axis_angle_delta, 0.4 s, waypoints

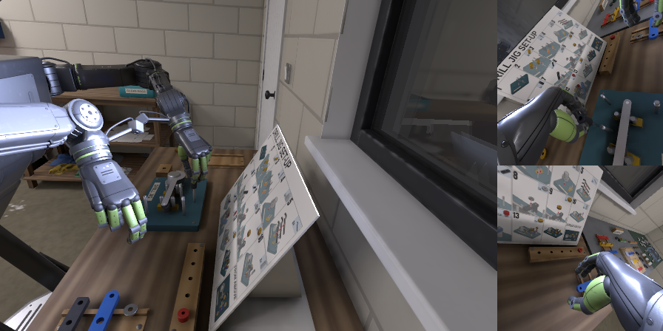R 439 -272 123, 0 0 -100, 71 -70 0, 47, tips 15 16 124, 24 78 125, 6 78 126, -10 40 66, -22 39 59. L 535 -20 104, 3 -2 -100, -70 71 -3, 11, tips 15 -32 124, 24 -58 125, 6 -58 125, -10 -43 56, -22 -41 51. Base. Camera 638 -717 478, 7 90 -43, 100 -5 6

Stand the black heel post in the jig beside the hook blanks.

right position: 0.0 0.1 0.1; rotation: -0.90 -0.44 -0.03 0.1; thumb: 0.0 -0.1 0.0; index: 0.0 0.0 0.0; middle: 0.0 0.0 0.0; ring: 0.0 0.0 0.0; little: 0.1 0.0 -0.1
left position: 0.1 0.0 -0.5; gripper: 0.0; thumb: 0.1 -1.1 -0.4; index: -0.2 0.5 -0.2; middle: 0.0 0.6 -0.2; ring: 0.0 0.0 0.0; little: 0.1 0.1 0.0
base: 0.0 0.0 0.0
